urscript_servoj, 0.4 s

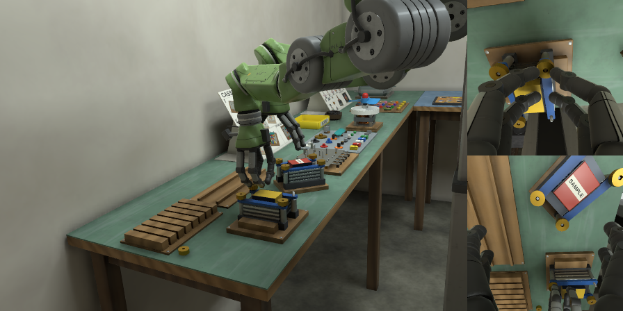R joints 0 -39 79 64 132 131 -48, 416 -198 150, 0 0 -100, -100 0 0, 126, tips 18 -80 143, 18 80 143, -18 80 143, -18 -80 143. L joints -34 -28 91 24 39 -112 153, 381 -18 102, -10 1 -100, -13 -99 0, 12, tips 18 13 147, 18 -15 147, -18 -13 147, -18 13 147. Torso joints 813. Base. Camera -89 858 464, 50 -82 -28, -86 -50 -7
servoj([-0.0017, -0.6759, 1.3789, 1.1127, 2.3043, 2.2919, -0.8374]) # right
rq_move(0) # right
set_thumb([0.018, -0.080, 0.143]) # right
set_index([0.018, 0.080, 0.143]) # right
set_middle([-0.018, 0.080, 0.143]) # right
set_ring([-0.018, -0.080, 0.143]) # right
servoj([-0.5937, -0.4827, 1.5798, 0.4182, 0.6823, -1.9559, 2.6755]) # left
rq_move(231) # left
set_thumb([0.018, 0.013, 0.147]) # left
set_index([0.018, -0.015, 0.147]) # left
set_middle([-0.018, -0.013, 0.147]) # left
set_ring([-0.018, 0.013, 0.147]) # left
set_torso([0.813])
set_base([0.000, 0.000, 0.0000])

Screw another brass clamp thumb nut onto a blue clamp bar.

servoj([-0.0014, -0.6751, 1.3789, 1.1119, 2.3042, 2.2921, -0.8378]) # right
set_index([0.018, 0.080, 0.144]) # right
set_middle([-0.018, 0.079, 0.144]) # right
set_ring([-0.018, -0.079, 0.144]) # right
servoj([-0.5928, -0.4875, 1.5895, 0.4048, 0.6822, -1.9381, 2.7696]) # left
rq_move(222) # left
set_thumb([0.018, 0.016, 0.147]) # left
set_index([0.018, -0.017, 0.147]) # left
set_middle([-0.018, -0.004, 0.146]) # left
set_ring([-0.018, 0.006, 0.147]) # left
set_base([0.000, 0.000, 0.0003])
